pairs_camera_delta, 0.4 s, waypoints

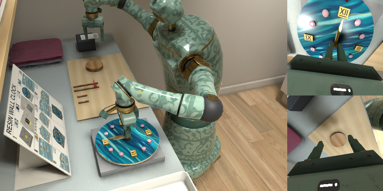R -280 -328 1524, -2 80 60, 100 7 -7, 80. L -64 144 1033, 1 80 61, -31 -57 76, 14. Base. Camera 820, 1 -80 -60

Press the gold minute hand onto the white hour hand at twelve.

R: position x=+0 y=+0 z=+1 | L: position x=+1 y=+3 z=+3 rotation rx=+0.0 ry=+0.2 rz=+0.3 grip=-14 | base forward=+0 left=+0 turn_left=+0.0
